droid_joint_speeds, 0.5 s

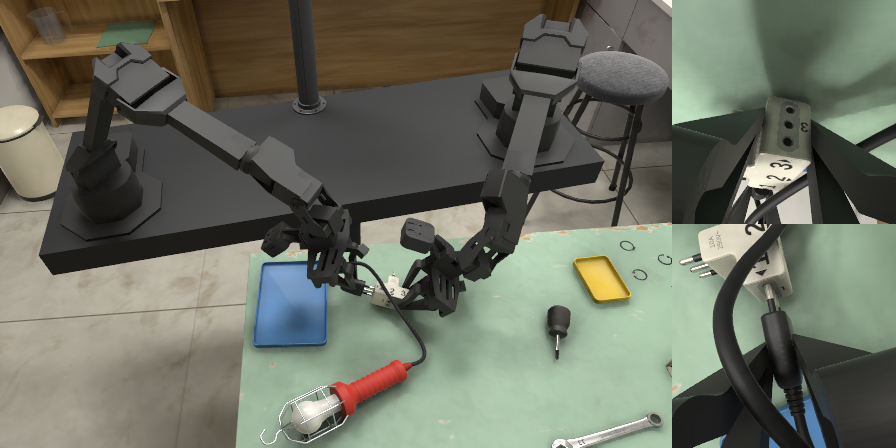R joints 51 35 75 5 52 160, 405 -22 51, 14 28 -95, 93 -37 3, 13. L joints 34 40 82 51 53 -109, 439 62 22, -14 -66 -74, 94 -33 11, 24. Camera 933 -122 760, -68 10 -72, 19 98 -4

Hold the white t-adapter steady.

[0.01, 0.09, -0.14, -0.01, 0.03, 0.02, 0.96, -0.01, 0.00, 0.00, 0.00, 0.00, 0.00, 0.70]
